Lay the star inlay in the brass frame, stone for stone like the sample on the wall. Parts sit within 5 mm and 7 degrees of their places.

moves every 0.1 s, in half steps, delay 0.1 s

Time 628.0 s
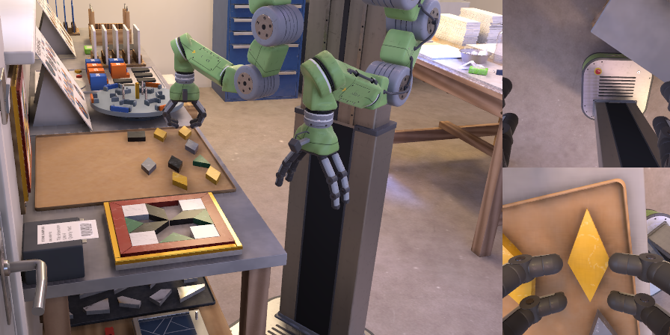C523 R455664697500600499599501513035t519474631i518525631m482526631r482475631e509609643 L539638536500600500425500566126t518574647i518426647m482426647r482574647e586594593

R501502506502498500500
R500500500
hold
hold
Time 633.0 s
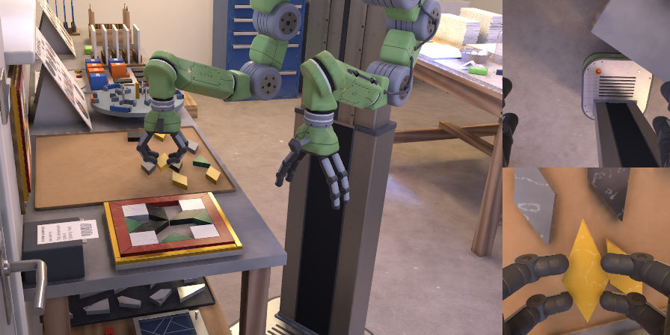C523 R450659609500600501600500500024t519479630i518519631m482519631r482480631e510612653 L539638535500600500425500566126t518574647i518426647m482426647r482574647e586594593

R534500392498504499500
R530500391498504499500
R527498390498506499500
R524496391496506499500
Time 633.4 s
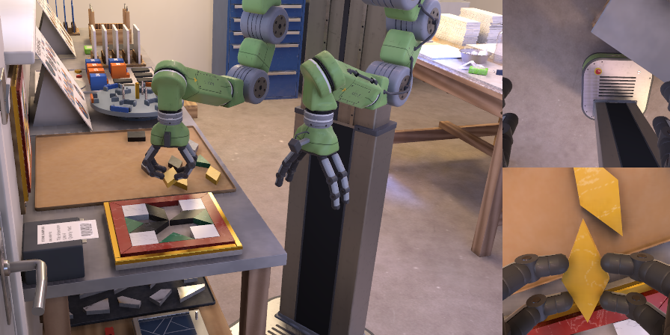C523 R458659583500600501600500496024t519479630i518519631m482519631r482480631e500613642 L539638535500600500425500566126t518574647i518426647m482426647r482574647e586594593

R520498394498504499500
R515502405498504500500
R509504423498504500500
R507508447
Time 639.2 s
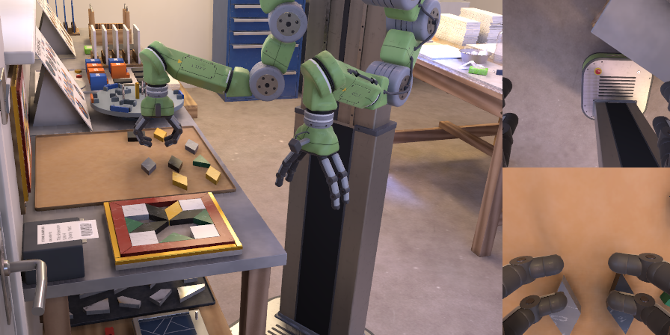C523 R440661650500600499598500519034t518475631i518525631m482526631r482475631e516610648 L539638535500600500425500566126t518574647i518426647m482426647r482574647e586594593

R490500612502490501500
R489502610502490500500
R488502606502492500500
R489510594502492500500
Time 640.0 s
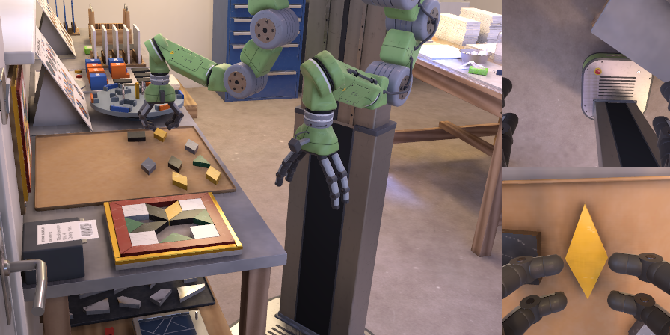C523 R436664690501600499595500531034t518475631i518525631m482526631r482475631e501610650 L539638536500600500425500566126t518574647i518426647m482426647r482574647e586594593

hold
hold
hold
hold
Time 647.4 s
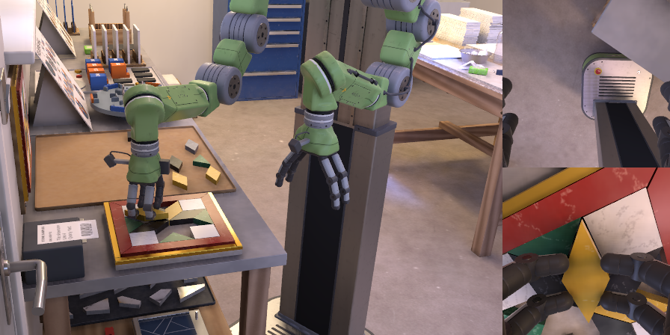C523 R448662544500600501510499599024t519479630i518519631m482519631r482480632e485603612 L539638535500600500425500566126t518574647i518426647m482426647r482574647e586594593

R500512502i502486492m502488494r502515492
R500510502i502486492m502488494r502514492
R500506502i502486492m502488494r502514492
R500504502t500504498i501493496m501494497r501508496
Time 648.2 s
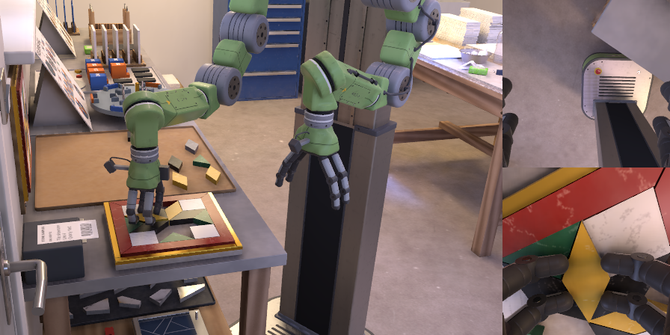C523 R448665544500600501510499599025t518479631i518520631m482520631r482480631e485604612 L539638535500600500425500566126t518574647i518426647m482426647r482574647e586594593

Rt500496500i500504500m500504500r500496500
Rt500498500r500496500
Rr500496501
hold
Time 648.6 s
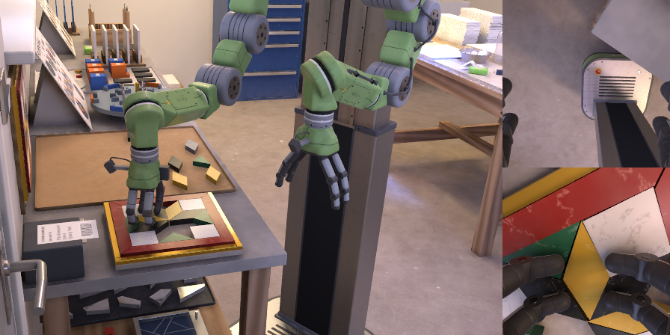C523 R448665544500600501510499599032t518475631i518523631m482523631r482477631e485604612 L539638535500600500425500566126t518574647i518426647m482426647r482574647e586594593

hold
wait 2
R502484501r500498501
R502470501
R500462500r500499500
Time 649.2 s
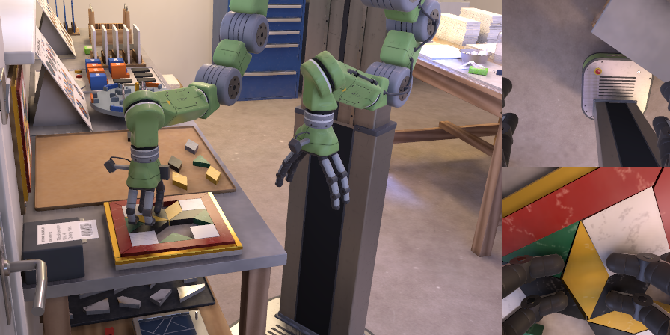C523 R449664544500600501510499599032t518475631i518524631m482524631r482475632e485604612 L539638535500600500425500566126t518574647i518426647m482426647r482574647e586594593

R500466502r500501499
R500478502t500501500
hold
Rr500501499
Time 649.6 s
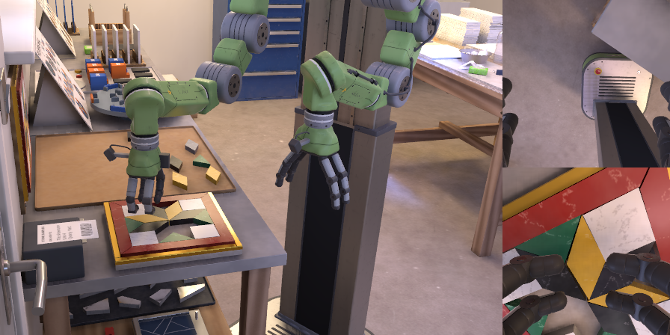C523 R449658544500600501510499599032t518476631i518524631m482524631r482475631e485603612 L539638535500600500425500566126t518574647i518426647m482426647r482574647e586594593

hold
hold
B497507500
B492519500
B487533500
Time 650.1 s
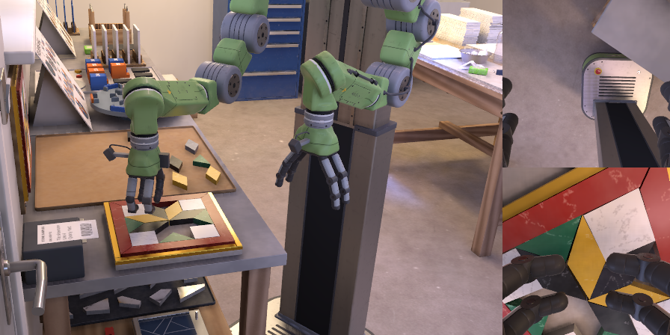C523 R449658544500600501510499599032t518476631i518524631m482524631r482476631e485603611 L539638535500600500425500566126t518574647i518426647m482426647r482574647e587594593

B482544500
B479551500
B477554500
B478554501
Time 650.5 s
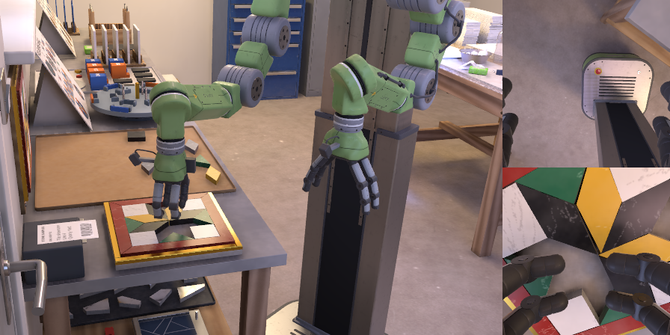C523 R467658538500600501510499599032t518476631i518524631m482524631r482476631e503603606 L557638529500600500425500566126t518574647i518426647m482426647r482574647e605594588

B480550501
B483542500
B488530500
B493517500
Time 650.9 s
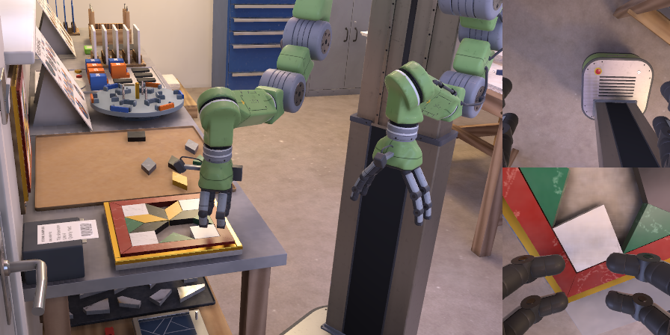C523 R490657530500600501510499599032t518476631i518524631m482524631r482476631e525602598 L580638521500600500424500566126t518574647i518426647m482426647r482574647e626594579

hold
hold
hold
hold
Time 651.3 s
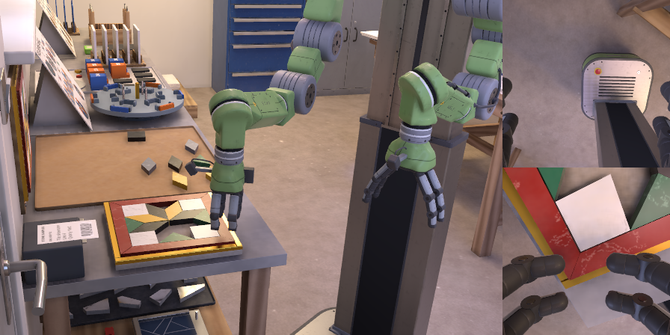C523 R493658529500600501510499599032t518476631i518524631m482524631r482476631e529603596 L584638520500600500425500566126t518574647i518426647m482426647r482574647e631594578

hold
hold
hold
hold
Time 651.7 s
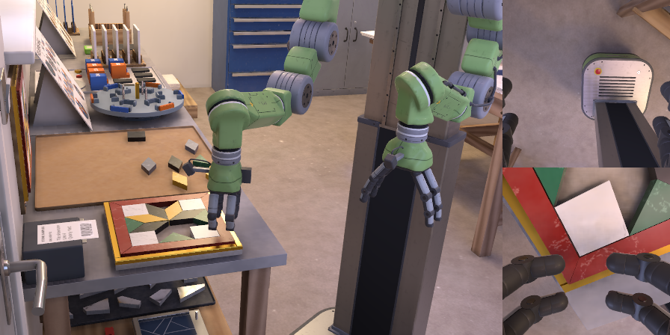C523 R493658529500600501510499599032t518476631i518524631m482524631r482476631e529603596 L584638520500600500424500566126t518574647i518426647m482426647r482574647e631594578

hold
hold
R497500513500502500500
R498498525500506500500
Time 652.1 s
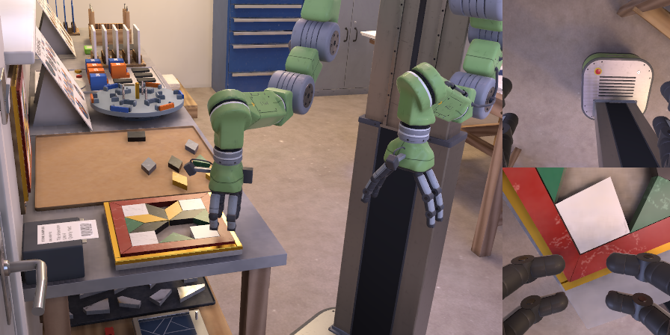C523 R493658529500600501510499599032t518476631i518524631m482524631r482476631e529603597 L584638520500600500424500566126t518574647i518426647m482426647r482574647e631594578

R495498545500512500500
R490498565500516500500i500499500m500499500
R485498585500520500500t500502499i500496498m500496498r500504499
R480500600500524500500t500501500i500499500m500499500r500501500
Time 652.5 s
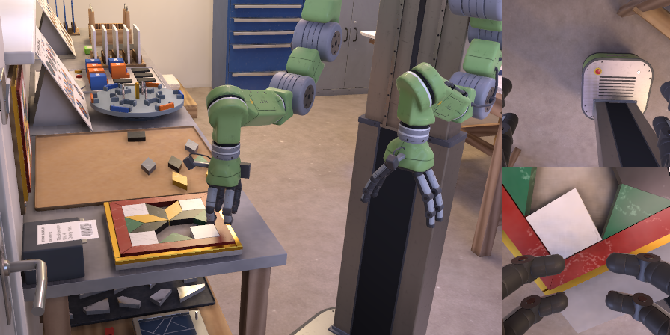C523 R492658538500600501518499598032t518476631i518524631m482524631r482476631e531605603 L584638520500600500425500566126t518574647i518426647m482426647r482574647e631594578

R478500609500528500500t500502500i500496499m500497499r500503499
R480500608500528500500t500500501i500501501m500501501r500500501
R481500610502528500500i500501500
R481500610502528501500
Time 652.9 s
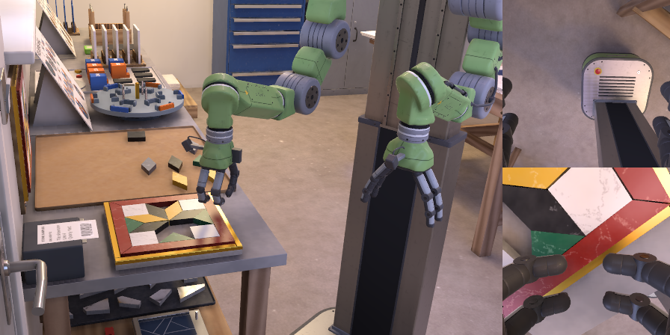C523 R487658562500600499539501592027t518478631i518521630m482522630r482478630e537610621 L584638520500600500424500566126t518574647i518426647m482426647r482574647e631594578

R480500608502528501500
R480500608502528500500
R479500611502528500500
R479500611502528500500
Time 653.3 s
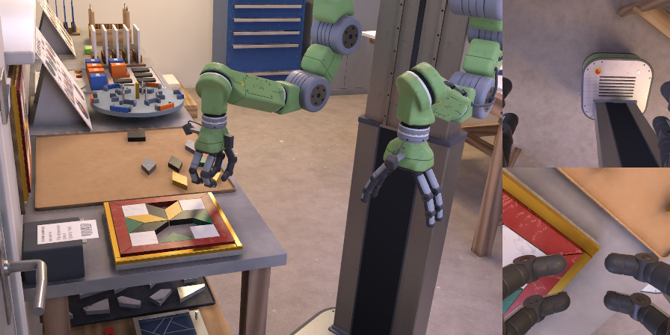C523 R483658583500600499555500583029t518477631i518523630m482523631r482478631e543610629 L584638520500600500424500566126t518574647i518426647m482426647r482574647e631594578

R479500611502528500500
R479502611502528501500
R478502609502528501500
R480502608502528500500
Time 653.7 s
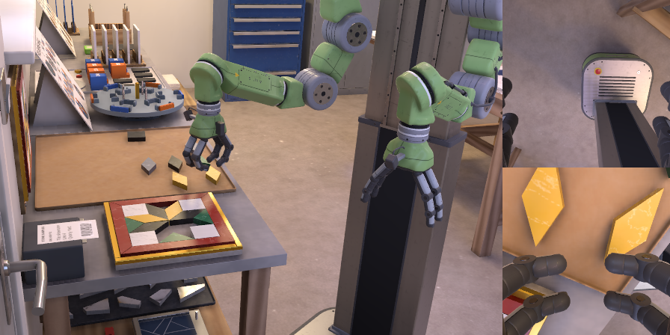C523 R478658606500600499571500570029t518477631i518523630m482523631r482478631e549610633 L584638520500600500424500566126t518574647i518426647m482426647r482574647e631594578

R480508608502528500500
R480518606502526501500
R481528594502522501500
R484532576502520500500
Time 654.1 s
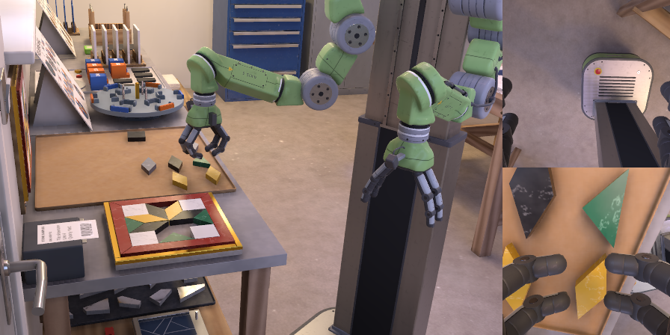C523 R474659629500600499584500554029t518477631i518523630m482523631r482478631e550610633 L584638520500600500424500566126t518574647i518426647m482426647r482574647e631594578

R489526552502514500500
R496516532502508501500
R498506515
hold
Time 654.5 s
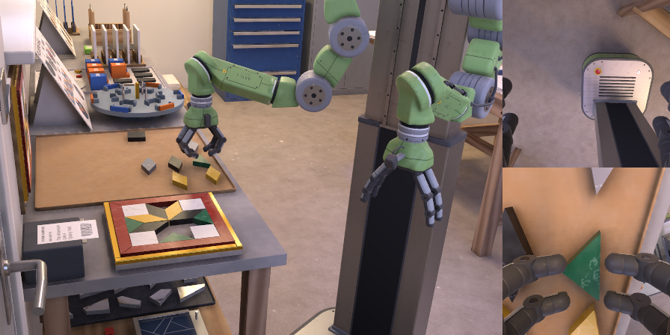C523 R472665641500600499589500545029t518477631i518523630m482523631r482478631e548612633 L583638520500600500424500566126t518574647i518426647m482426647r482574647e631594578

hold
R502500500500500500500
hold
hold
R502500500
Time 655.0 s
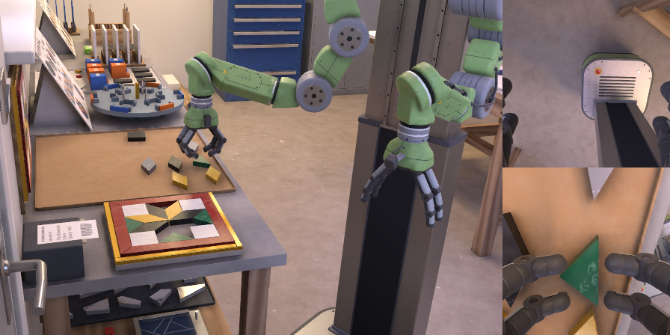C523 R472665641500600500589500545029t518477631i518523630m482523631r482478631e548612633 L584638520500600500425500566126t518574647i518426647m482426647r482574647e631594578

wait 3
R503500497
R503504495
R505510495
R503512495
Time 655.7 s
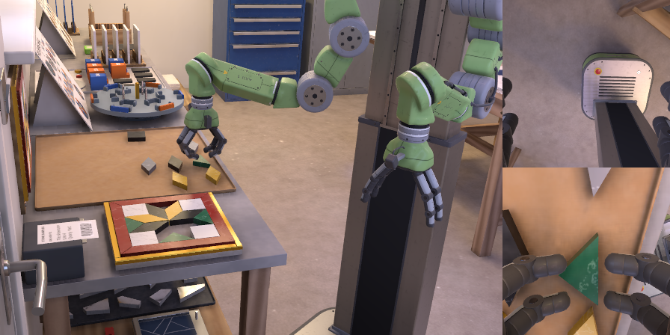C523 R472666641500600500589500545029t518477631i518523630m482523631r482478631e548612633 L584638520500600500425500566126t518574647i518426647m482426647r482574647e631594578

R503512497
R502512500
R502508500
R500504500t500503500i500497500m500497500r500503500
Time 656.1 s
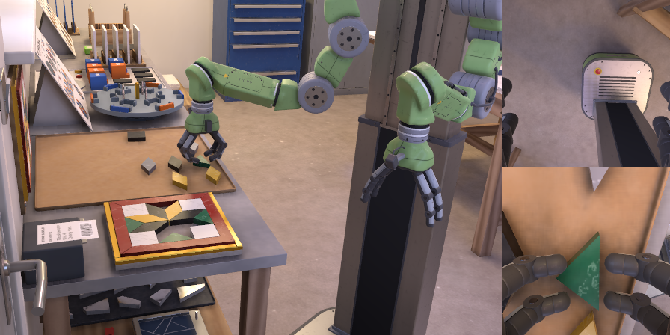C523 R473669640500600500589500545029t518477631i518523630m482523631r482478631e549612633 L584638520500600500425500566126t518574647i518426647m482426647r482574647e631594578

Rt500505500i500495500m500495500r500506500
R502500501m500495500
Rt500504500i500495500m500495500r500506500
Ri500495500m500495500r500506500
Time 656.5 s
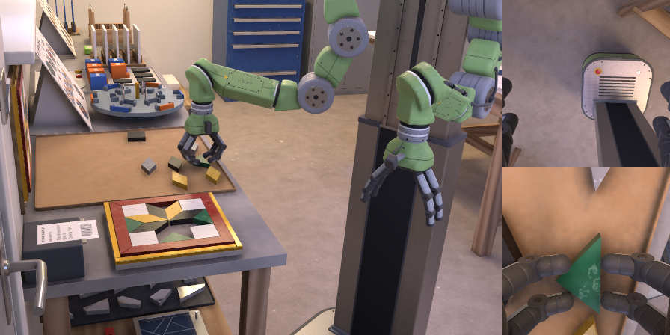C523 R473669640500600500589500545021t518482631i518519630m482519631r482482631e549613633 L584638520500600500424500566126t518574647i518426647m482426647r482574647e631594578

Rt500499499i500498500m500498499r500503499
Rt500502497i500494496m500493496r500507495
Rt500505496i500490494m500489494r500512493
Rt500505497i500492496m500492496r500510494
R500492500i500493497
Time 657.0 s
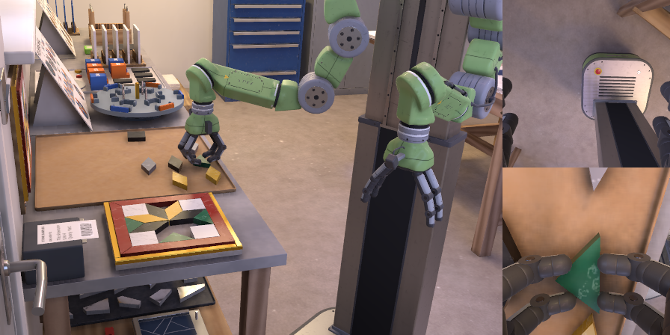C523 R473669640500600500589500545019t518481630i518517630m482517630r482483632e549613633 L584638520500600500425500566126t518574647i518426647m482426647r482574647e631594578

R500482500
R500466498500498500500
R500456492500496500500
R496458478500488500500i500492496m500491496r500512493
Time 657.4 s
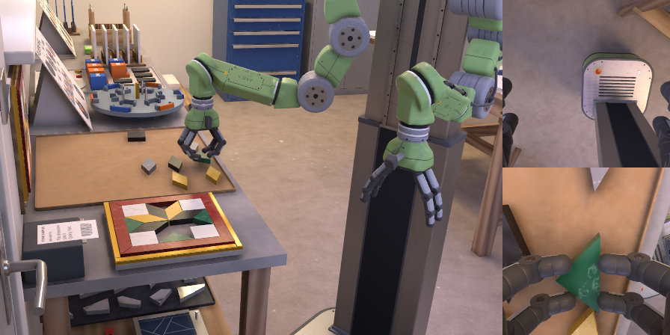C523 R473664639500600500589500546019t518482630i518517630m482517630r482483631e549612633 L584638520500600500425500566126t518574647i518426647m482426647r482574647e631594578

R492470463500480500500t500506496i500490495m500490495r500513492
R487484441500468500500t500507496i500489494m500489494r500514491
R482494422500460500500
R479498410500452500500
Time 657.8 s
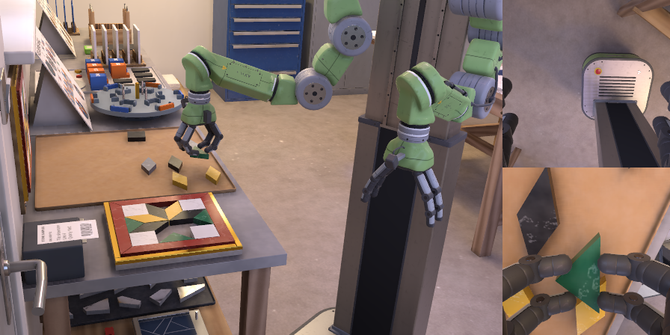C523 R470659630500600500579500561019t519482630i518517630m482517630r482483631e547610633 L584638520500600500425500566126t518574647i518426647m482426647r482574647e631594578

R477498403498448500500
R478498398498448500500
R478498398498448500500
R479498400498446500500
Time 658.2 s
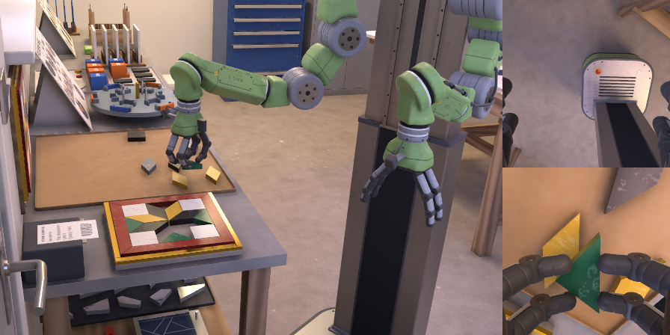C523 R465659608500600501551499586019t519482630i518517630m482517630r482483631e539609631 L584638520500600500425500566126t518574647i518426647m482426647r482574647e631594578

R479498400498446500500
R478498398498446500500
R476498399498446500500
R477498401498448500500
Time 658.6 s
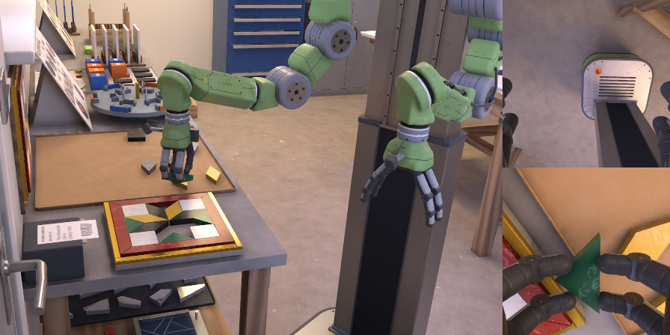C523 R460659584500600501509499600019t519482630i518517630m482517630r482483631e526606621 L584638520500600500425500566126t518574647i518426647m482426647r482574647e631594578

R478498405498450500500
R483502418498456500500
R486504436496464501500
R491508457496476501500
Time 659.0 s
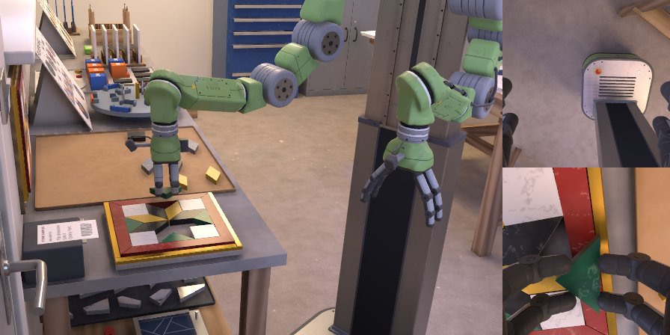C523 R456660568501600501479499598019t519482630i518517630m482517630r482483631e519603613 L583638520500600500425500566126t518574647i518426647m482426647r482574647e631594578

R495508474498486500500
R497504488
R500500498
R500498502499500502500
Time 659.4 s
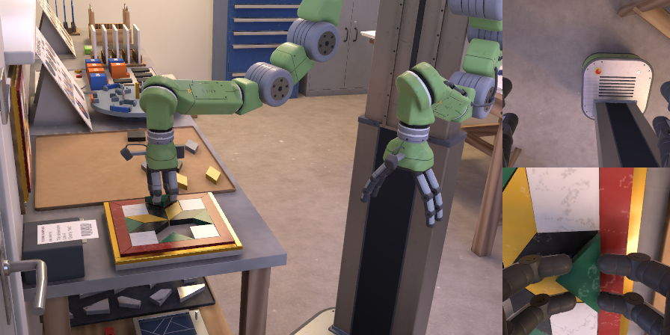C523 R455662562501600500470500595019t519482630i518517630m482517630r482483631e516601609 L584638520500600500425500566126t518574647i518426647m482426647r482574647e631594578

hold
hold
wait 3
R501498504
Rt500506497i500489495m500489495r500515490
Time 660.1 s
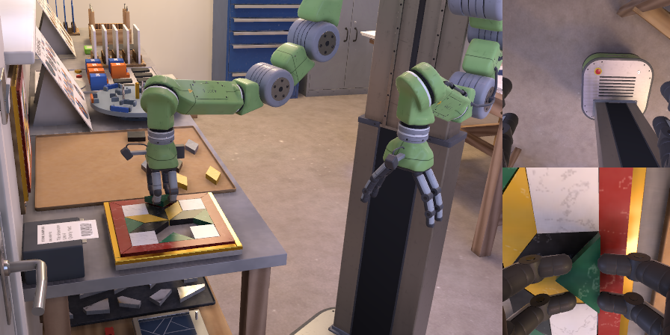C523 R455662562500600500470500595019t519482630i518517630m482517630r482483631e516602609 L584638520500600500424500566126t518574647i518426647m482426647r482574647e631594578

hold
hold
R504500501502500500500
R506502500
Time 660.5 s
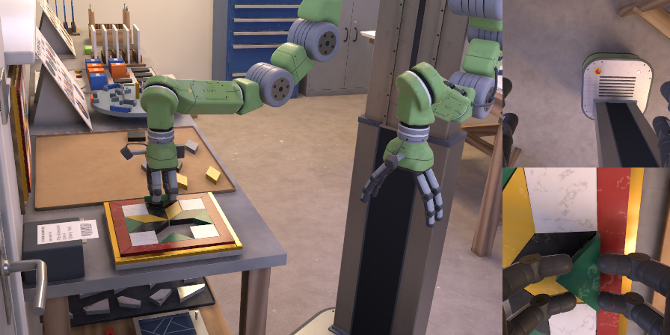C523 R455662563500600500470500595019t519482630i518517630m482517630r482483631e516602609 L584638520500600500425500566126t518574647i518426647m482426647r482574647e631594578

R506504500
R504508501
R502510501
R500510502
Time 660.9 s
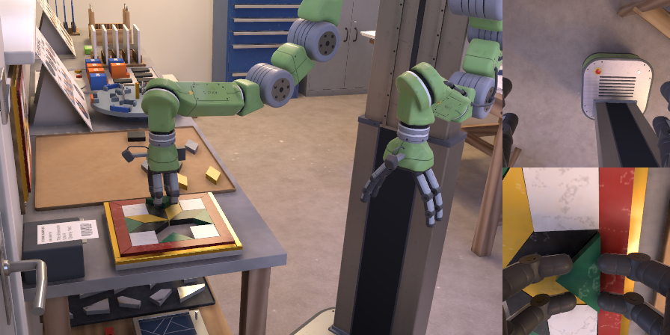C523 R455663563500600501470499595019t519482630i518517630m482517630r482483631e517602609 L584638520500600500425500566126t518574647i518426647m482426647r482574647e631594578

R500508502
R502506500500500502500t500504498i500491495m500491496r500511493
Rt500501500i500497499m500497499r500504498
R502498501t500499500i500501500m500501500r500499500
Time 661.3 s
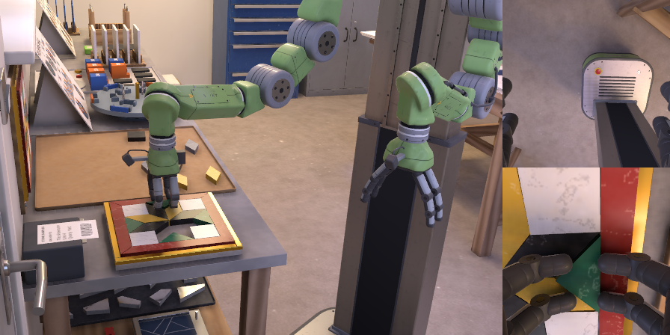C523 R455665563499600501470499595019t519482630i518517630m482517630r482483631e517603609 L584638520500600500424500566126t518574647i518426647m482426647r482574647e631594578

Rt500498500i500502500
Rt500497500i500503500m500503500r500498500
Ri500503500m500504500r500496500
Ri500503500
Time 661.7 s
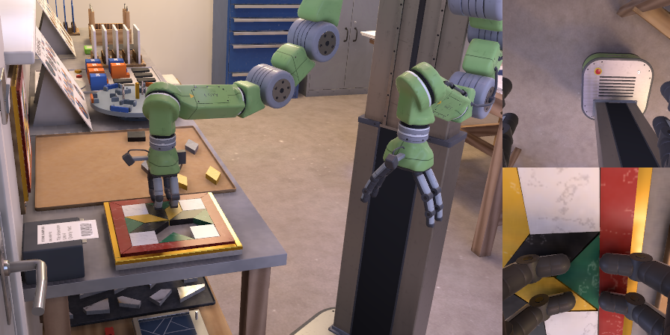C523 R455665563499600501470499595023t519480630i518519630m482518630r482482631e517603609 L584638520500600500425500566126t518574647i518426647m482426647r482574647e631594578

hold
Ri500501500
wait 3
R500490502
R501482504
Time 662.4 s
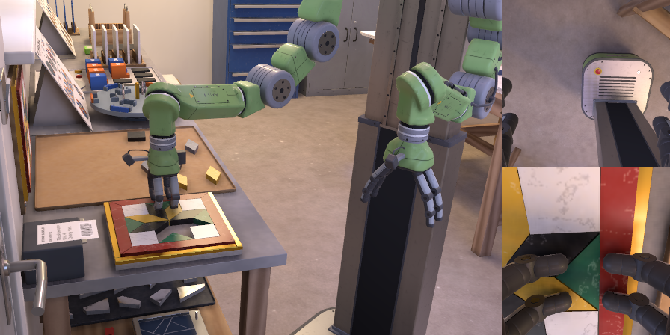C523 R455665563499600501470499595026t519479630i518521630m482521630r482479631e517603609 L584638520500600500425500566126t518574647i518426647m482426647r482574647e631594578

R501480512500506500500
R502484524500514500500t500498500i500503500m500503500r500497499
R500488541500526500500t500496500i500505500m500504500r500495499
R500496558500536500500i500504500m500504500r500496500
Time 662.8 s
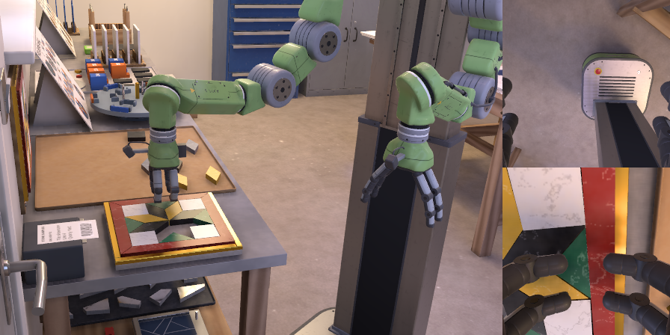C523 R455661566499600501477499597028t519478630i518522631m482522630r482478631e518603610 L584638520500600500425500566126t518574647i518426647m482426647r482574647e631594578

R500498572500544500500
R502498580500550500500
R501500584500552500500
R499500585500554500500
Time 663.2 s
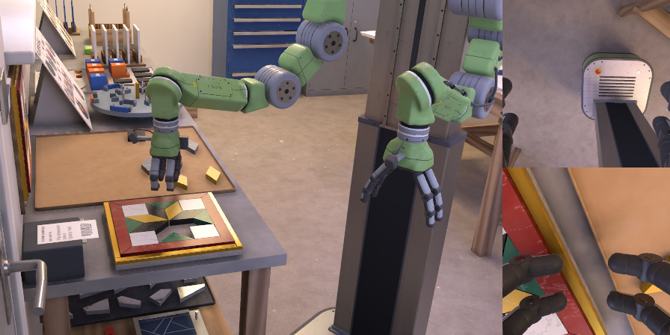C523 R455661582500600500510500599035t519475630i518525631m482525631r482475631e522605618 L584638520500600500424500566126t518574647i518426647m482426647r482574647e631594578

R500500587500554500500
R502500586500554500500
R502498586500554500500
R499498585502554500500
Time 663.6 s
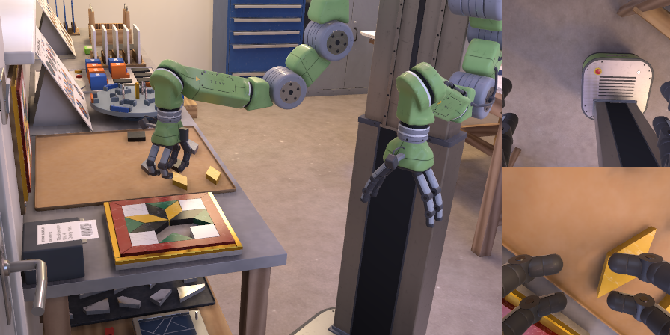C523 R455661600500600500549501587035t519475630i518525631m482525631r482475631e527608625 L584638520500600500424500566126t518574647i518426647m482426647r482574647e631594578

R502500586502554500500
R502500586500552500500
R501500584500552500500
R500502581502550500500
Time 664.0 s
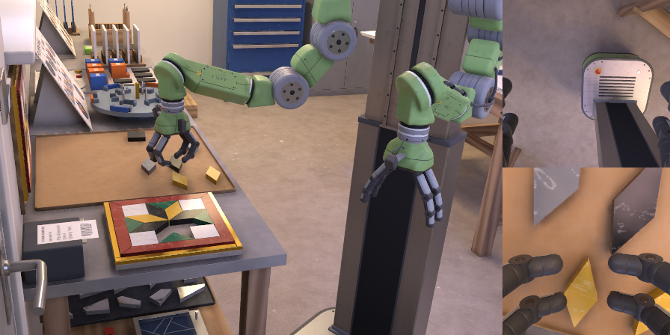C523 R455661618500600499579501562035t519475630i518525631m482525631r482475631e530609630 L584638520500600500425500566126t518574647i518426647m482426647r482574647e631594578

R501510570502544500500
R500518558502536500500
R500516539500524500500
R502512522500514500500
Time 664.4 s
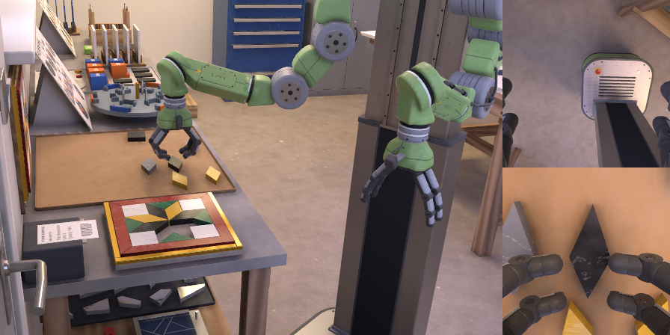C523 R454664633500600499594500533035t519475630i518525631m482525631r482475631e531610633 L584638520500600500424500566126t518574647i518426647m482426647r482574647e631594578

R501504510
hold
hold
R504500499
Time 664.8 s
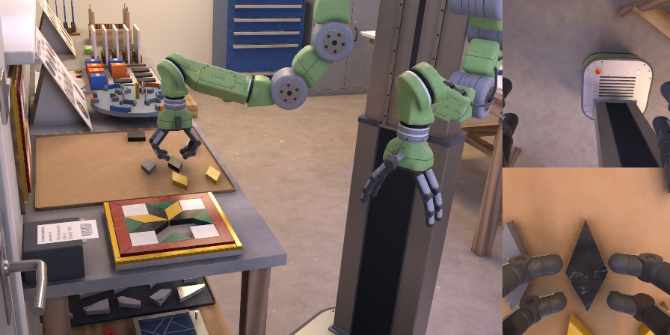C523 R454665634500600499595500531035t519475630i518525631m482525631r482475631e531611634 L584638520500600500424500566126t518574647i518426647m482426647r482574647e631594578

hold
R504508499
R504514499500502500500
R504516499
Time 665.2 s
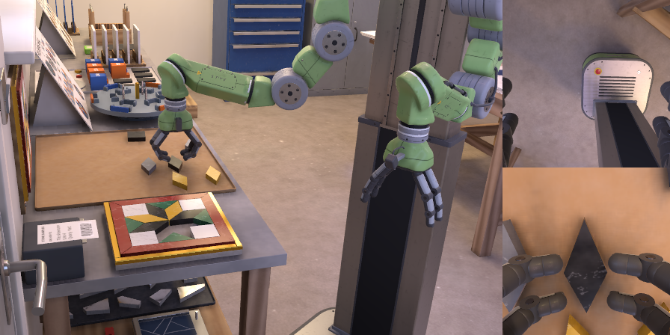C523 R455666634500600500595500531035t519475630i518525631m482525631r482475631e531611634 L584638520500600500425500566126t518574647i518426647m482426647r482574647e631594578

R502514500
R502510500
hold
R502500500
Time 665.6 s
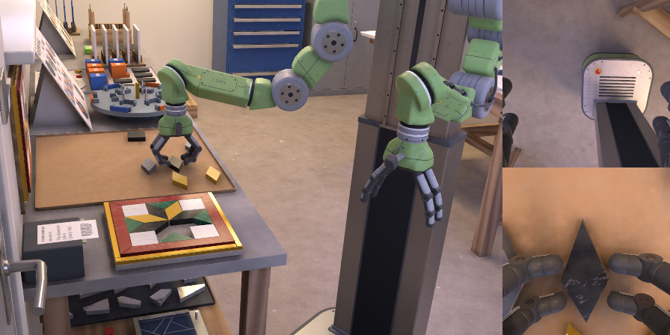C523 R455669634500600500595500530035t519475630i518525631m482525631r482475631e532612633 L584638520500600500425500566126t518574647i518426647m482426647r482574647e631594578

Rt500504500i500497500m500497500r500503500
Rt500507500i500495500m500495500r500505500
Rt500506500i500495500r500505500
Rt500501500i500495500m500495500r500505500
Rt500496500i500495500m500495500r500505500
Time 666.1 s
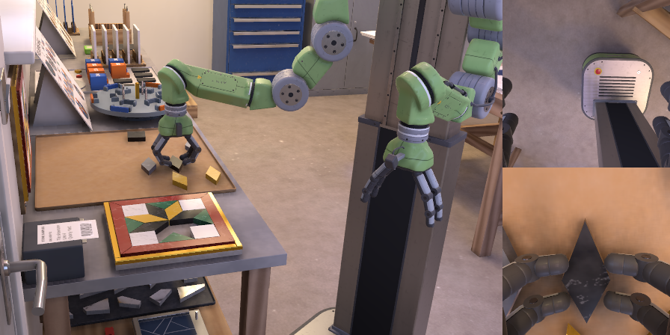C523 R455669634500600500595500530025t519480631i518521631m482522631r482479631e532612633 L584638520500600500425500566126t518574647i518426647m482426647r482574647e631594578

Ri500500499m500495500r500505500
Rt500500499i500498499m500498499r500503499
Rt500505498i500493496m500493496r500508496
Rt500508497i500488495m500489494r500512493
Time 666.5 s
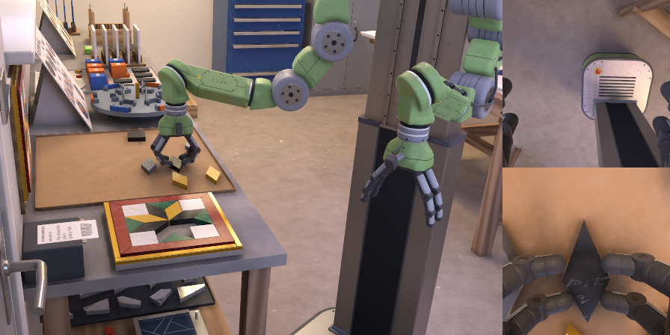C523 R455669634500600500595500530027t519477630i518520630m482519631r482480632e532612633 L584638520500600500425500566126t518574647i518426647m482426647r482574647e631594578

Rt500507497i500487494m500487493r500514492
R502498501t500506498i500489495m500489494r500512494
R502490501
R500478500
R501462496
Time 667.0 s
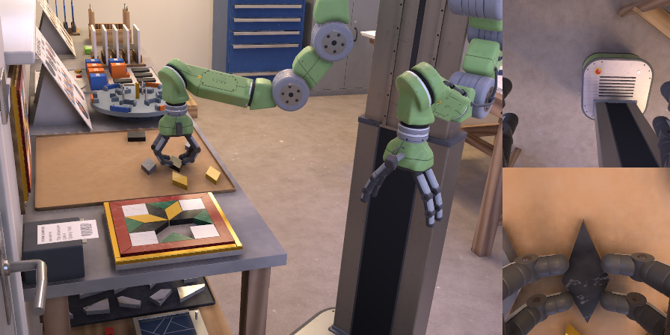C523 R455668634500600500595500530024t519479630i518520630m482519631r482480631e532611633 L583638520500600500424500566126t518574647i518426647m482426647r482574647e631594578

R503452489500498500500
R507458471500496500500t500506497i500488494m500488494r500513493
R510470450500494500500t500507497i500487494r500514493
R512484425500492500500
